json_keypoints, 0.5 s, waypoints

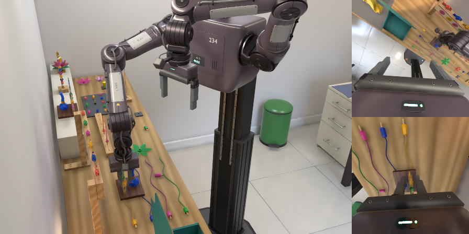R 493 -102 122, -4 -7 -100, 87 -50 0, 26. L 452 147 559, 0 0 -100, 0 -100 0, 110. Base. Camera 1202 837 1083, -63 -59 -50, -68 73 0
{"right": {"points": [497.6, -94.0, 241.2, 473.4, -90.4, 121.6, 513.1, -113.3, 121.6]}, "left": {"points": [452.2, 147.0, 679.2, 451.9, 82.0, 559.2, 451.9, 212.0, 559.3]}, "base": [0.0, 0.0, 0.000]}

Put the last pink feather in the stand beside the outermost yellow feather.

{"right": {"points": [488.1, -110.4, 324.5, 467.1, -101.3, 204.5, 507.0, -123.9, 204.6]}, "left": {"points": [452.3, 147.4, 679.1, 451.9, 82.5, 559.1, 451.9, 212.5, 559.2]}, "base": [0.2, 0.0, 0.000]}
